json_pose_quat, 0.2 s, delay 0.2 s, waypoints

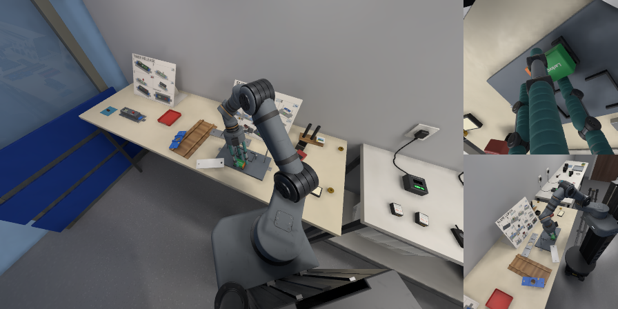R 461 -10 52, -37 -16 -92, 55 76 -35, 44. Base. Head -13 54. Camera 12 152 760, 58 -14 -80, -23 -97 0
{"arm": {"position": [0.461, -0.010, 0.052], "rotation": [0.150, -0.318, -0.926, 0.140], "gripper": 0.044}, "base": [0.000, 0.000, 0.000], "head": [-0.233, 0.935]}

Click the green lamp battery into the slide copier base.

{"arm": {"position": [0.461, -0.010, 0.046], "rotation": [0.150, -0.318, -0.926, 0.141], "gripper": 0.033}, "head": [-0.242, 0.934]}
